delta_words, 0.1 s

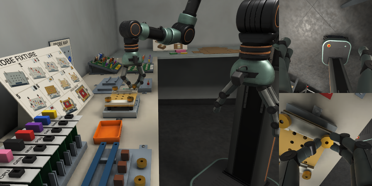R -39 260 818, 0 100 0, 92 0 40, 14, tips 0 -16 145, 12 15 146, -12 16 146. L 249 234 425, 0 100 0, -61 0 79, 126, tips 0 75 145, 12 -74 147, -12 -74 147. Base. Camera 348, -2 35 94, 100 5 0

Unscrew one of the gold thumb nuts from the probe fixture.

R right 0 ccw 2 close 14t500519491i500486495m500484494 L right 0 tipaway 0 B500500500
